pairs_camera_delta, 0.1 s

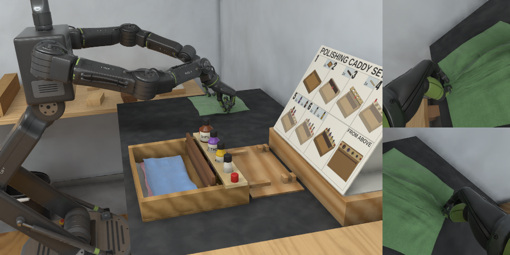R 143 -77 1660, 3 90 44, 97 -13 19, 0, tips 16 46 123, 15 61 125, 6 45 68, -10 40 60, -21 40 54. L 97 -156 1858, 5 94 34, -97 13 -22, 1, tips 15 -34 123, 17 -56 123, 7 -45 62, -10 -42 56, -22 -42 51. Base. Camera 591, -5 -92 -39

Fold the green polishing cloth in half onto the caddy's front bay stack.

R: position x=-3 y=+6 z=+1 rotation rx=-0.2 ry=-0.2 rz=+0.5 thumb thumb_x=+1 thumb_y=+8 thumb_z=-3 index index_x=+2 index_y=-12 index_z=-4 middle middle_x=+0 middle_y=+0 middle_z=-3 ring ring_x=+0 ring_y=+1 ring_z=-3 little little_x=+0 little_y=+1 little_z=-1 | L: position x=-1 y=+2 z=+1 rotation rx=+0.1 ry=+0.0 rz=-0.1 grip=-1 thumb thumb_x=+0 thumb_y=-5 thumb_z=-1 index index_x=+0 index_y=+1 index_z=+0 middle middle_x=+0 middle_y=+0 middle_z=+0 ring ring_x=+0 ring_y=-1 ring_z=+0 little little_x=+0 little_y=+0 little_z=+0 | base forward=+0 left=+0 turn_left=+0.0
